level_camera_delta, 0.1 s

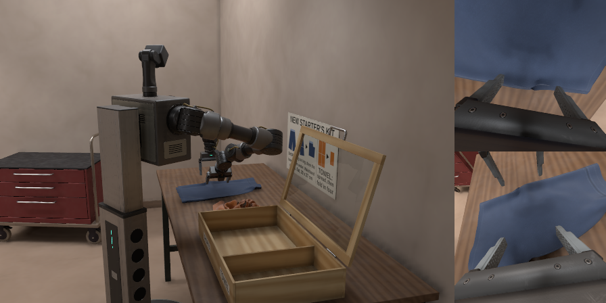R -55 624 2104, -17 71 68, 97 0 24, 101. L -99 627 2288, 0 100 0, -97 0 -24, 103. Base. Camera 717, 0 22 98, 100 1 0

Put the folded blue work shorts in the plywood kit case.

R503532500500500500500 L501532500500500500500 B500500500
